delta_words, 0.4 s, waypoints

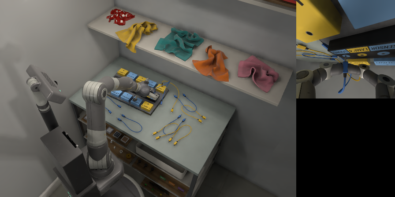R 58 1318 1240, 69 64 33, -47 6 88, 5, tips 0 -16 157, 30 125 155, 0 12 159, -30 127 155. Base. Camera 1381, 0 74 67, 100 0 0

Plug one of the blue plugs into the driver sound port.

R down 7 tipaway 0 close 5t500506497i500498502m500490495r500500500 B500500500
